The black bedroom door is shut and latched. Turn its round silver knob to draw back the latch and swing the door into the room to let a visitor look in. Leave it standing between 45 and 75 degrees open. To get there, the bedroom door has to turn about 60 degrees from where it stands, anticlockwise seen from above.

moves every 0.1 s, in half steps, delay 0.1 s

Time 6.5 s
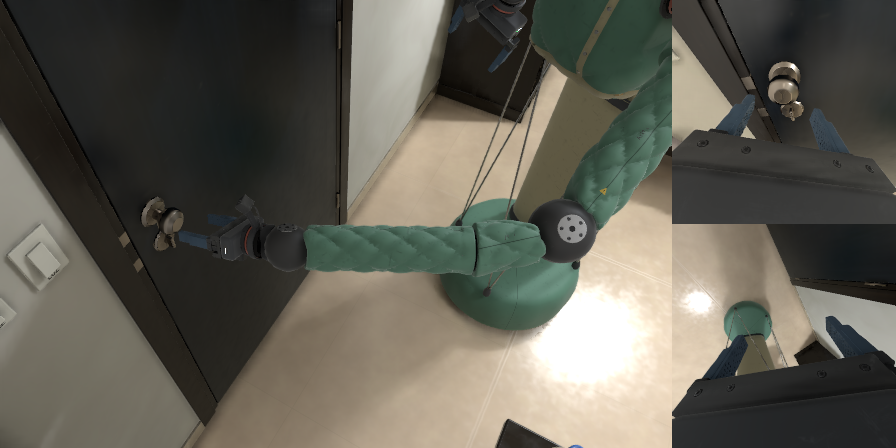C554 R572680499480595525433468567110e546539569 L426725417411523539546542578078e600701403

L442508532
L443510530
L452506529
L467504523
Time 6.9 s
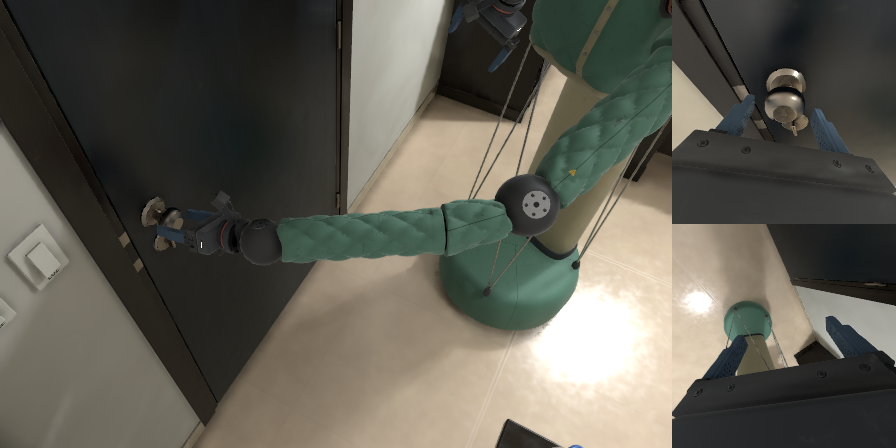C554 R572680499480595525433468567110e546539568 L413728423411523540546542578078e586699419

L479498514
L492496507
L501494503
hold
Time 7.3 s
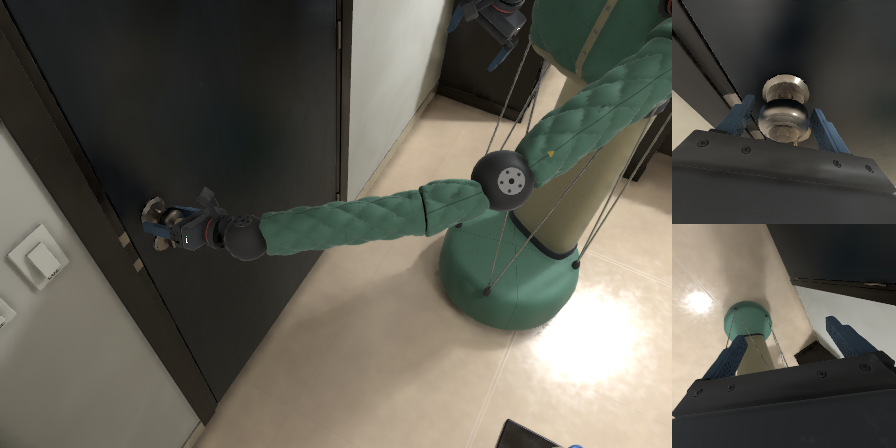C554 R572680500480595525433468567110e546539569 L407729426411523539546542578078e581697426

hold
L508492498500498500460
L507492499500498500460
L507492499500500500460
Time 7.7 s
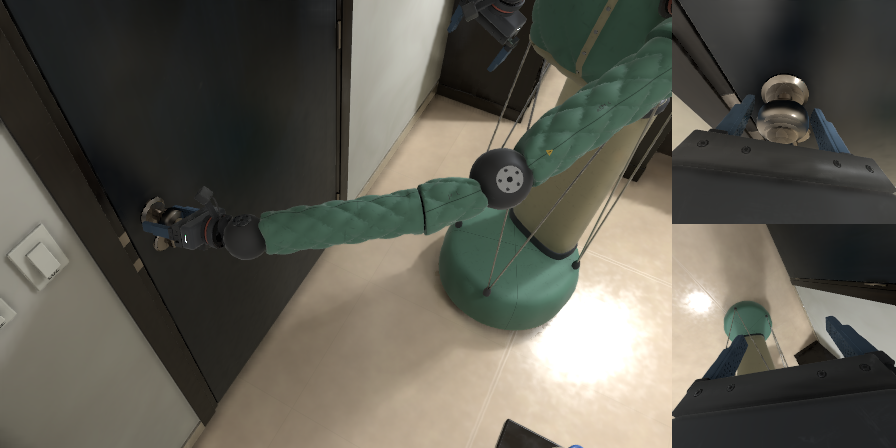C554 R572680500480595525433468567110e546539569 L407729426411523539545542578066e581697426

L508492502500500500460
L508492502500500500490
L509492500500500500490
L509492500500500500490
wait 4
L509490500494500503500
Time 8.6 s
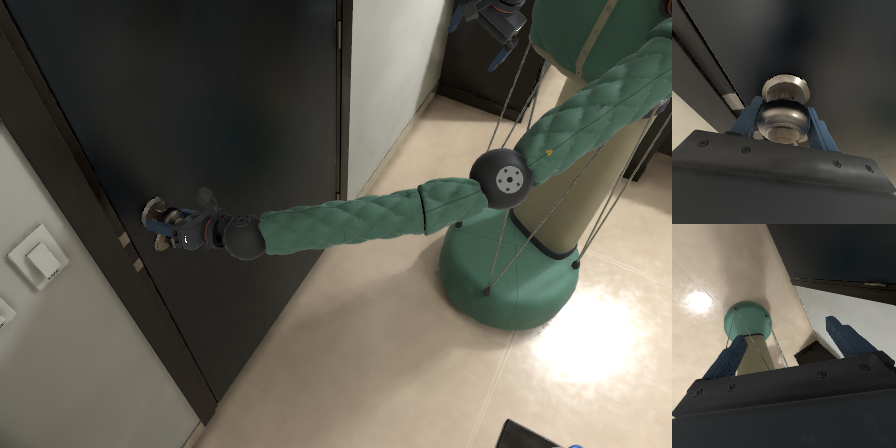C554 R572680500480595525433468567110e546539569 L407729426411523539545542578058e581697426

L509490500486500508500
L507490499476500514500
L507490499470500518500e485496524
L507490499469500519500
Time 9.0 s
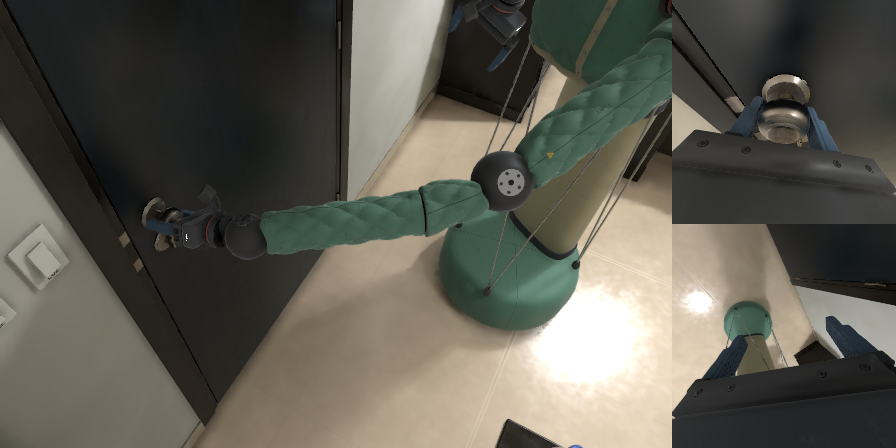C554 R572680500480595525433468567110e546539569 L407729425409522536542555572058e582699425

L507488499470500518500
L505488498469500519500
L505488498466498520500
L507488499466498520500
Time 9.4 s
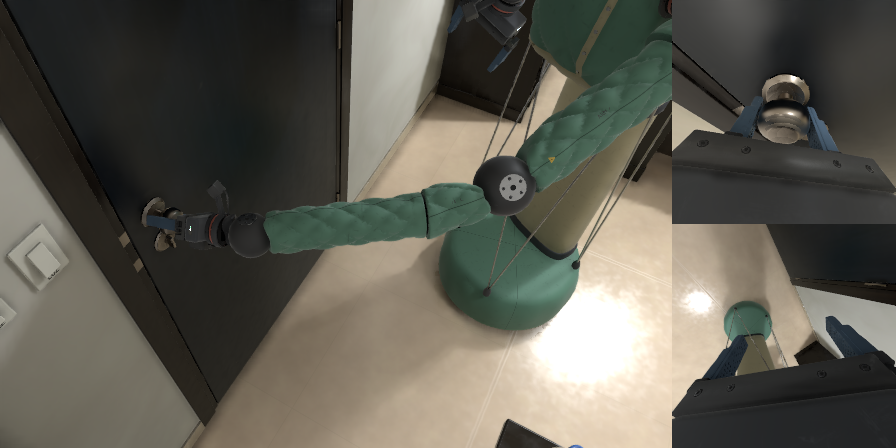C554 R572680500480595525433468567110e546539569 L407729425407517532534575557058e584702426

L507488499469498519500
L507488499471500520500
L505488498468500521500
L505488498468498521500
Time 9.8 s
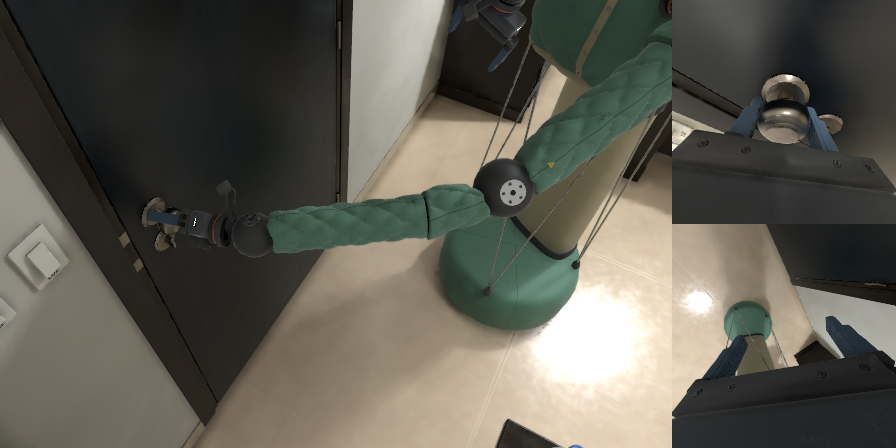C554 R572680500480595525433468567110e546539569 L407728425405512529523590538058e584707430

L508488498471498520500
L508488498472498519500
L508488498477498517500
L515488494487498511500
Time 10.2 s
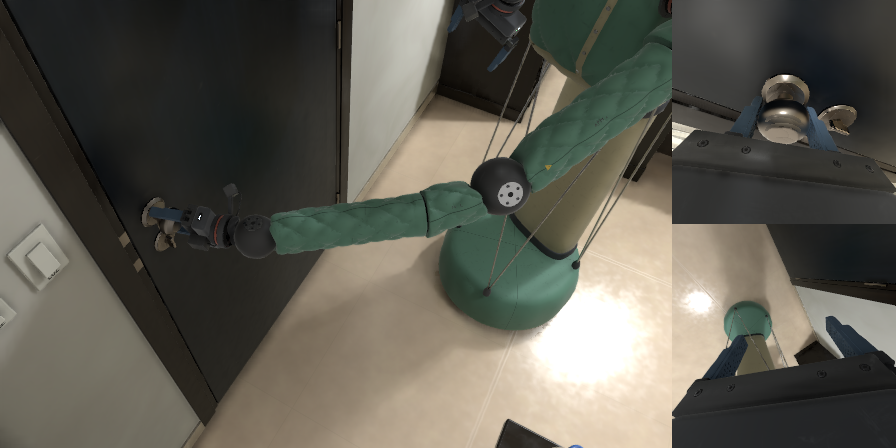C554 R572680500480595525433468567110e546539569 L407728425404506527511598517058e585710433

L525488488494496506500e503504499
L542490477498492504500e528522474
L561490467498490504500e546534457
L580490457498488504500e568536434
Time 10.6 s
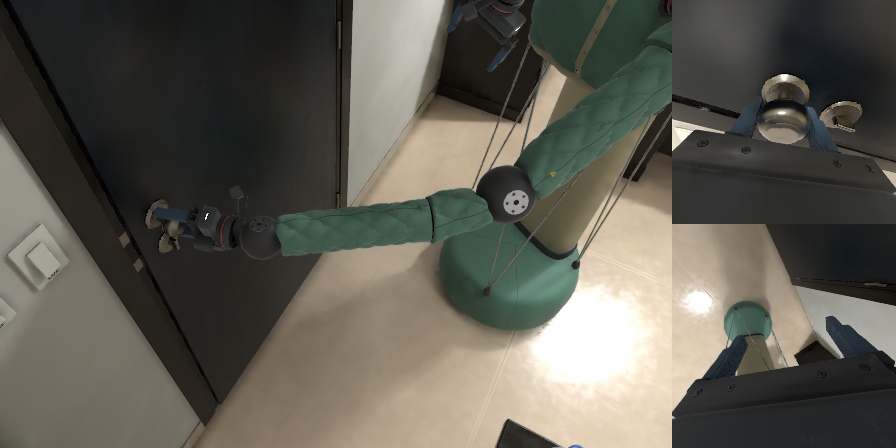C554 R571680500480595525433469568110e546539569 L411728422403505523509599514058e594716424

L593490455499486502500e580524416
L587488461500488500500e570502418
L574486472502492501500e551470419
L566486479501492498500e539434412
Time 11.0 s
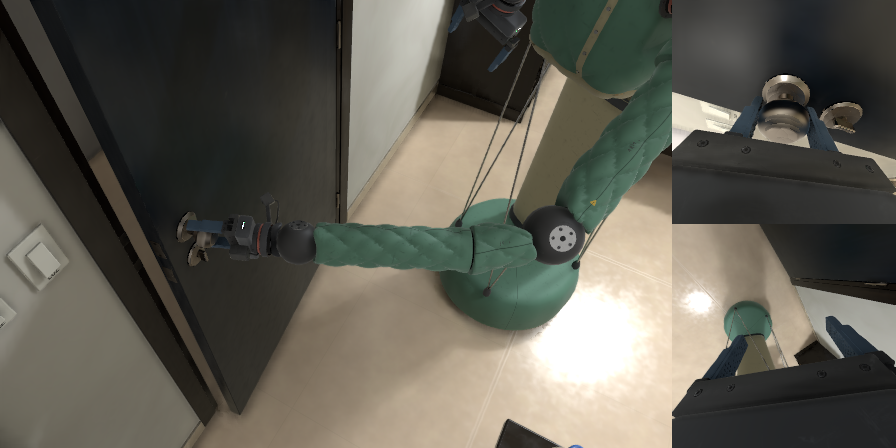C554 R572679499480595525433468567110e546539569 L431728414401504513506598516058e613715400

L569490478506488497500e537406404
L581492473509488496500
L584494475510490494500
R505496503 L593494476515488493500
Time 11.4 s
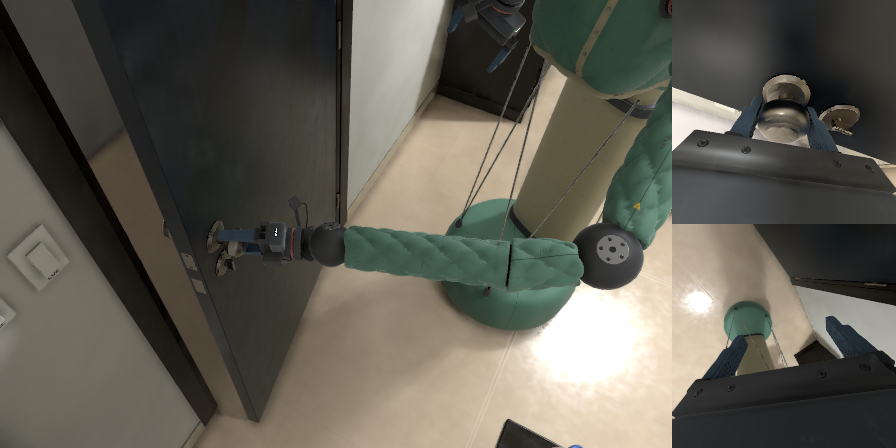C554 R571680499480595525433468568110e546539569 L446728408400505505506597524058e626696379

L602496476520486493500
L603496479523486492500
L598496483524486493500
R500498504 L596498487527486492500
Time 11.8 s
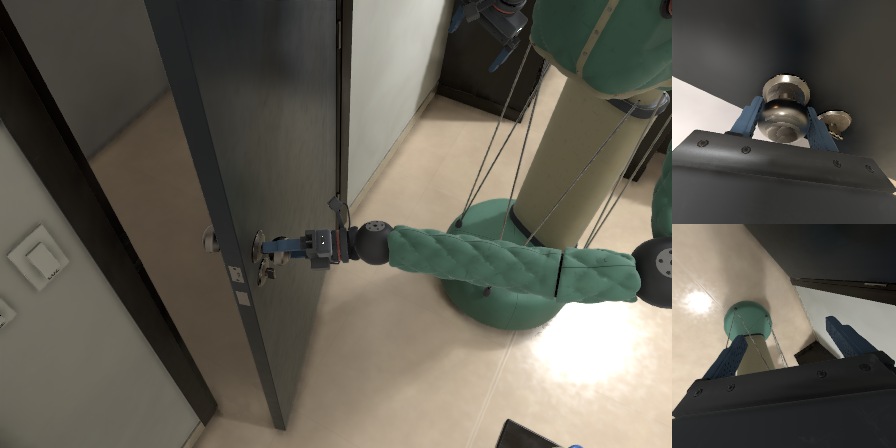C554 R572679499480595525433468567110e546539569 L470728403401509495506591541058e644690368

L597498489529486493500e566486470
L598498492528486495500
R501498503 L599498495528488495500
L604498498530488496500
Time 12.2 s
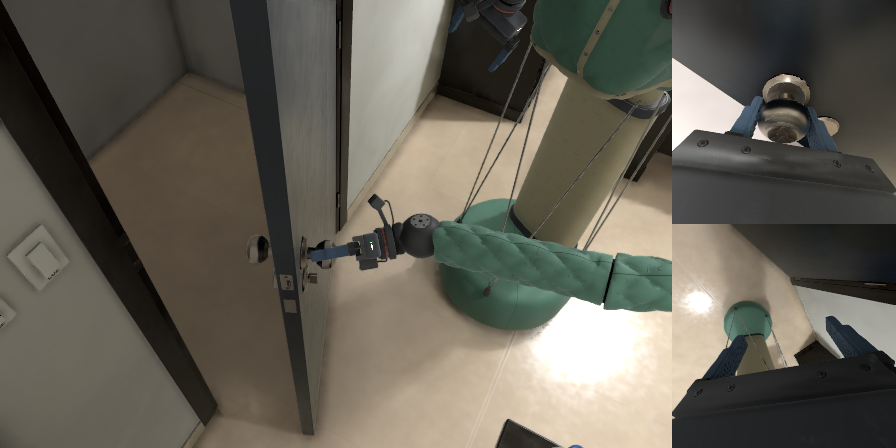C554 R572680499480595525433468567110e546540569 L493728400402515485503579561058e663689362

L602498501530486496500
L602498506529486497500e570496488
L601498507526488498500
L602498510523488499500
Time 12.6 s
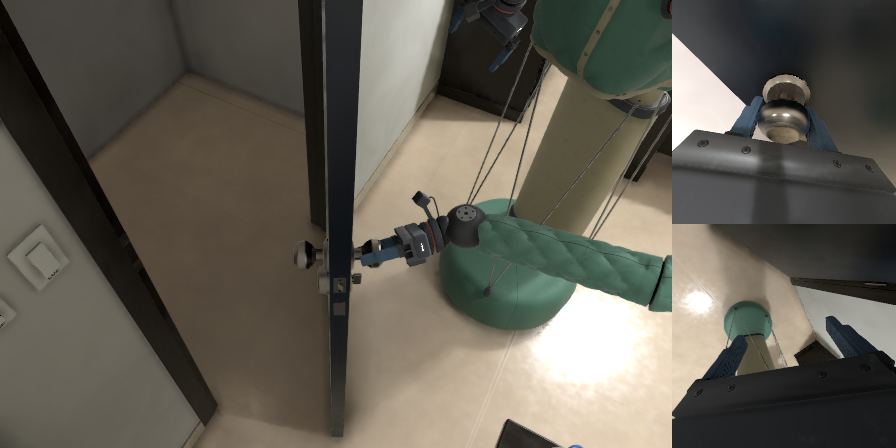C554 R572679499480595525433468567110e545540569 L517729401404519478494563577058e682689359

L600498514522488498500
L599498515519488499500e568494496
L599498520516488500500e563490498
L599498522512488500500e560490499
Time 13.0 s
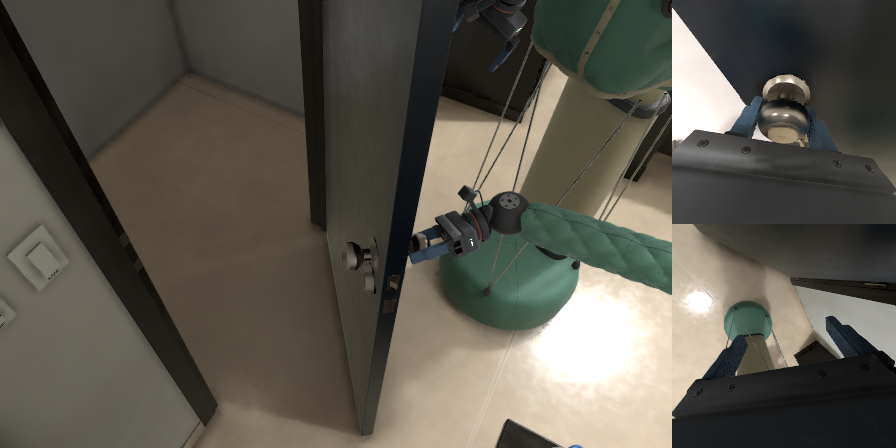C554 R572680499480595525433468567110e545540569 L540729404407521470484550585058e699689359

L598498524507488499500e556492501
L599498527504488500500e555492503
L591498529503488499500e544492503
L583498527503490499500
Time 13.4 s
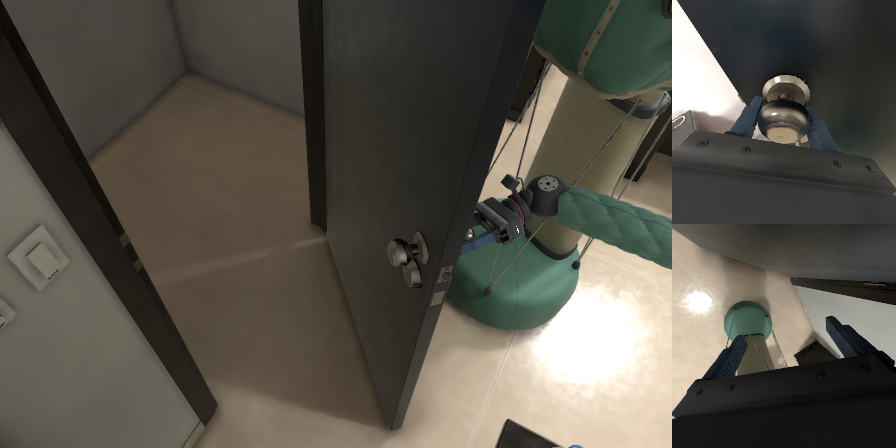C554 R572679499480595525433468567110e545540569 L563729410411522460473546584058e712688360

L572498526503492499500
L556498522503494499500e529506509
L537498516503496499500
L524498511503498499500
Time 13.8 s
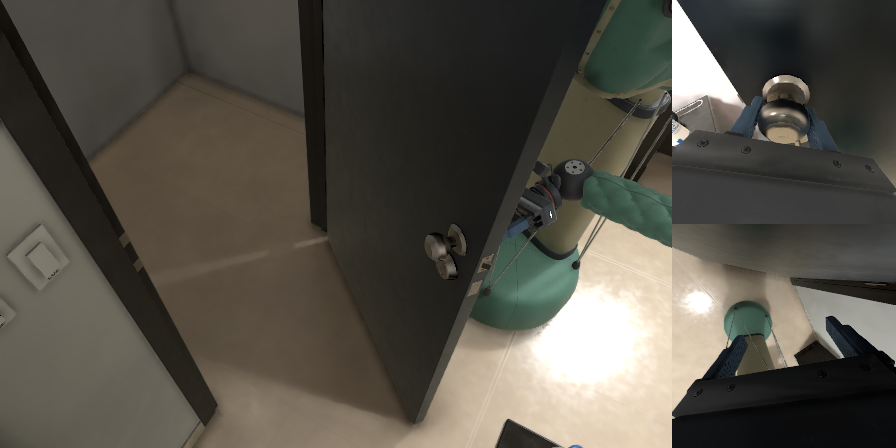C554 R572679499480595525433468567110e545540569 L578729416414522453467546582058e718689362

L511498504
L504498502501500498500
hold
L502498501
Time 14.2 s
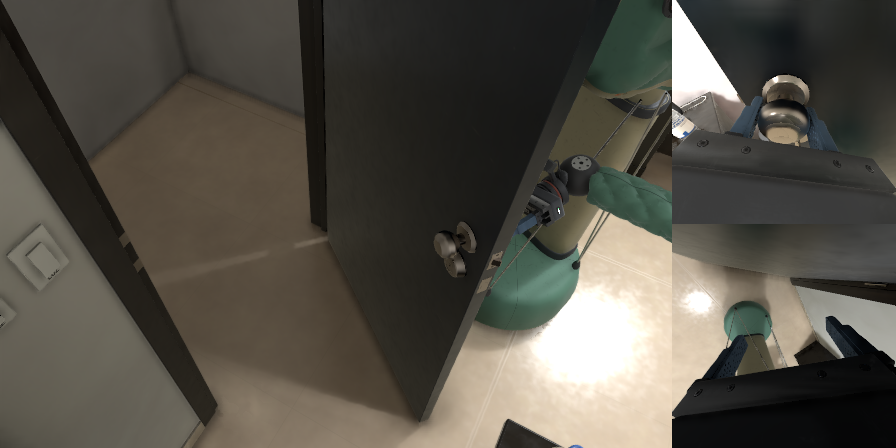C554 R572680499480595525433468567110e545540569 L580729417415523453466546582058e719689362

hold
L502498501500500500522
hold
hold
hold
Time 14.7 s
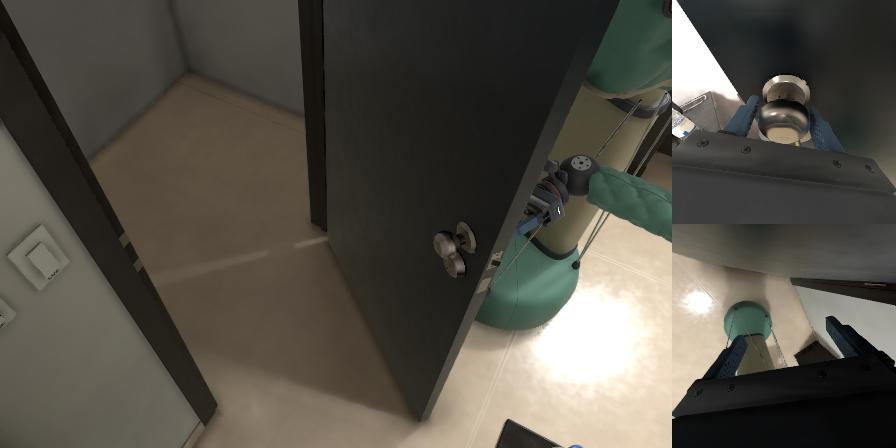C554 R572680499480595525433468567110e545540569 L580729416415523453466546582080e719689362

hold
hold
L507502504500500500515
L517512502
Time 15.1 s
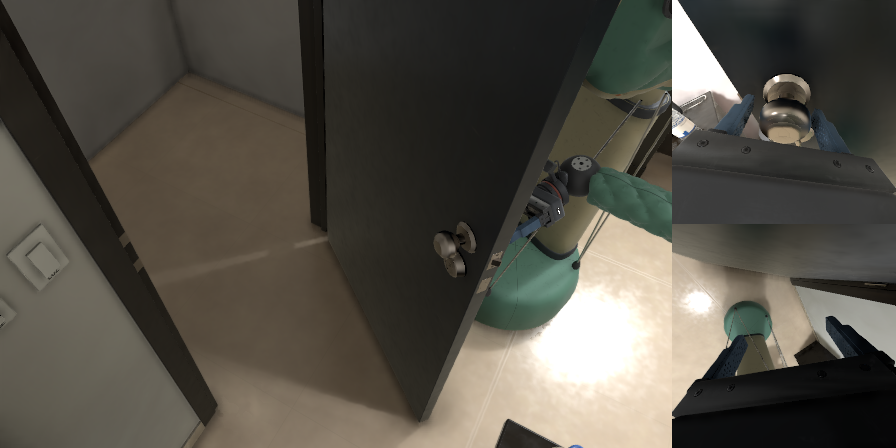C554 R572680499480595525433468567110e545540569 L581729416415523453466546582095e720689362

L533528498
L552544497
L564554496
L560552494
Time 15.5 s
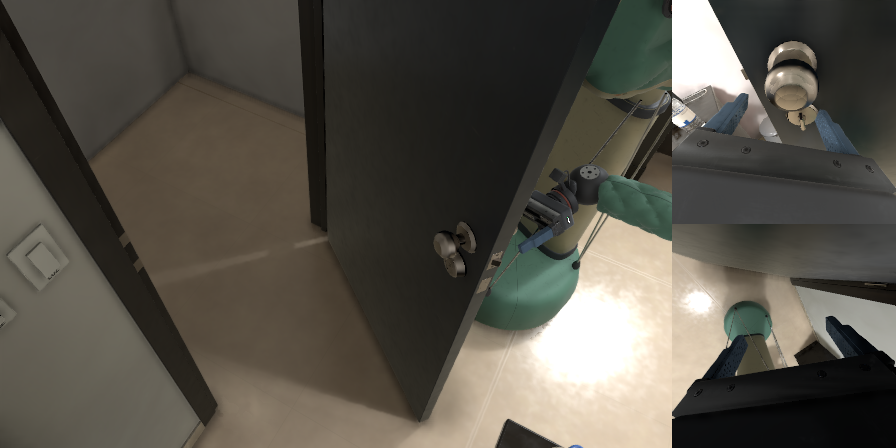C554 R572680499480595525433468567110e545540569 L591739415415523453466546582095e728687364

L548542496
L530528498
L515514501
hold
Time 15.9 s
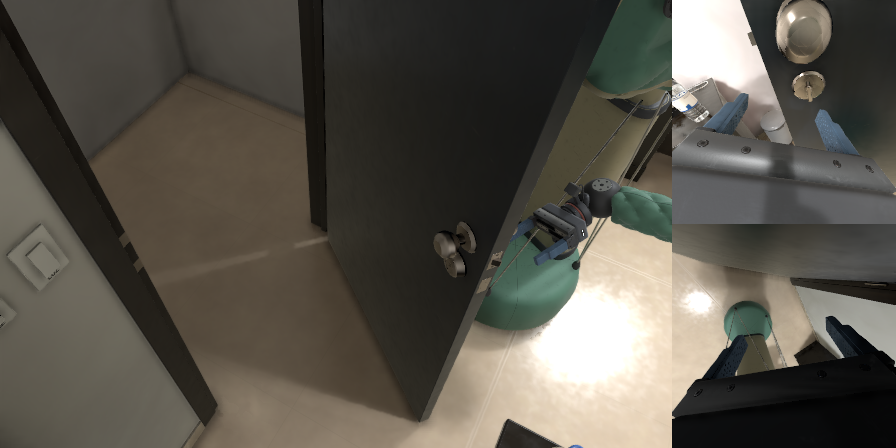C554 R572680499480595525433468567110e545540569 L598746414415523453466546582095e733686365

hold
hold
hold
hold
L503496504
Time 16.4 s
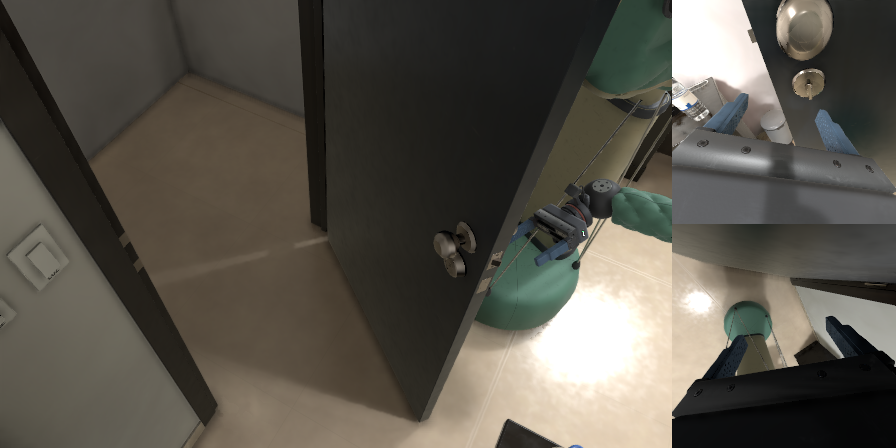C554 R572680499480595525433468567110e545540569 L598746414415523453466546582095e733686365

L502494505
hold
hold
hold
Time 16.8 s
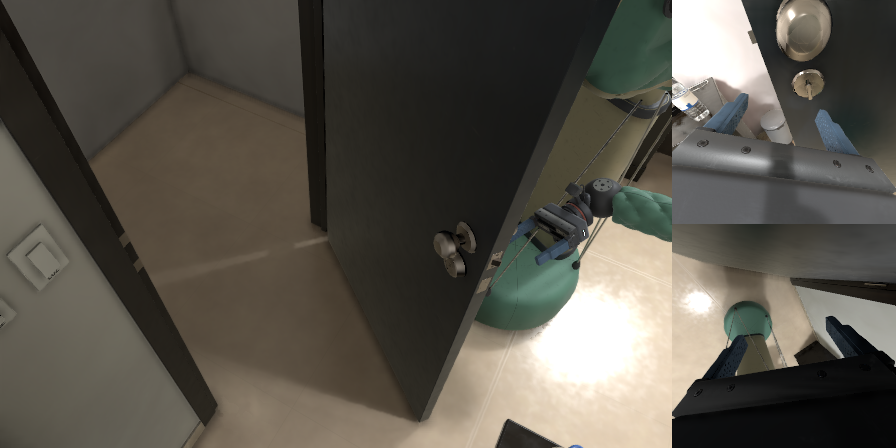C554 R572680499480595525433468567110e545540569 L599746415415523453466546582095e733686365

hold
hold
hold
hold
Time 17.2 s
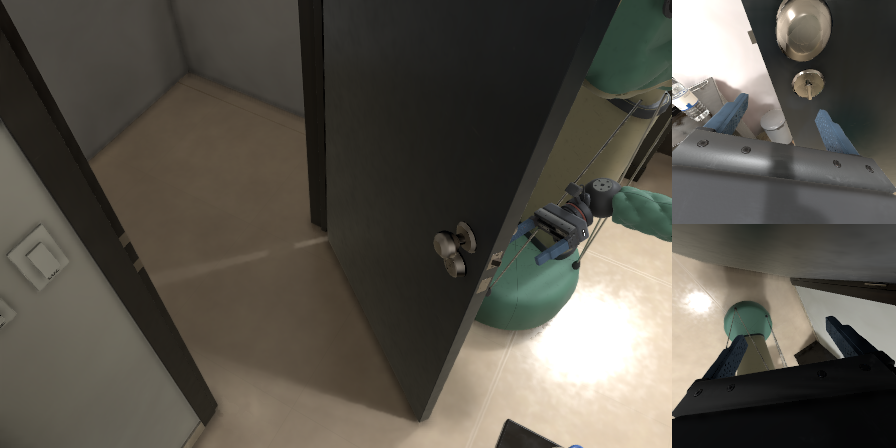C554 R572680499480595525433468567110e545540569 L599746415415523453466546582095e733686365

hold
hold
hold
hold
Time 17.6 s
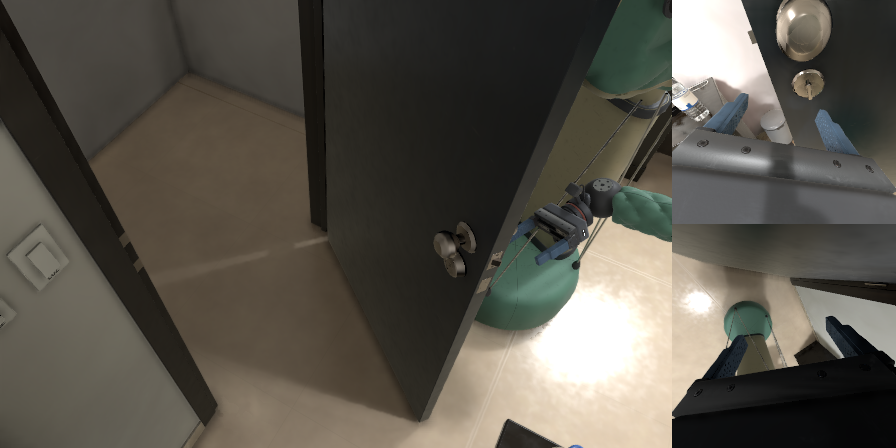C554 R572680499480595525433468567110e545540569 L599746415415523453466546582095e733686365

done
